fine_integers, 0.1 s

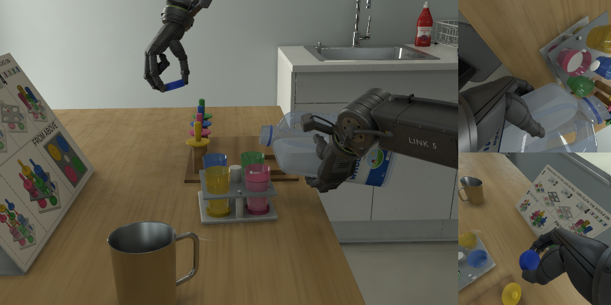R 586 -381 211, -23 19 -95, 95 27 -17, 34, tips 12 15 104, 20 62 105, 6 62 105, -9 36 47, -18 35 43. L 359 -207 94, 4 -99 -11, 0 -11 99, 61, tips 1 -4 105, 19 -77 105, 4 -80 105, -9 -84 102, -22 -87 86. Base. Camera 685 610 407, -20 -92 -33, -98 21 -1
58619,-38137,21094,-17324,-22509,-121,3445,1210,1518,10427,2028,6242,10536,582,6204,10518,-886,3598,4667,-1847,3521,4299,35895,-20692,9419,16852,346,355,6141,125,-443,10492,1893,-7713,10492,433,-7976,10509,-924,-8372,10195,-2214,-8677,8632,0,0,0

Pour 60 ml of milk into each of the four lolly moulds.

58581,-38097,21137,-17323,-22511,-124,1941,1319,3448,10017,1874,5267,10342,505,5267,10238,-886,3598,4667,-1847,3521,4299,35729,-21938,9615,16756,420,128,4592,1325,-3779,10266,1707,-5082,10204,323,-6221,10316,-1042,-7656,10296,-2356,-8456,8770,0,-2,-1
